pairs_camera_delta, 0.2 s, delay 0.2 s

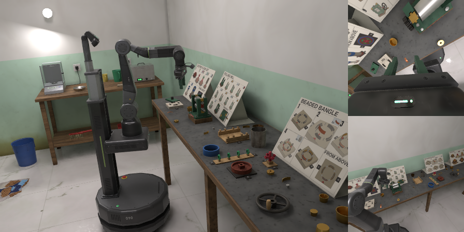R 58 -208 2089, 12 85 51, -32 52 -79, 46. Base. Camera 688, -8 -95 -32

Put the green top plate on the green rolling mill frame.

position x=-44 y=-9 z=+72 rotation rx=+8.4 ry=+13.2 rz=+8.2 | base forward=+0 left=+0 turn_left=+0.0
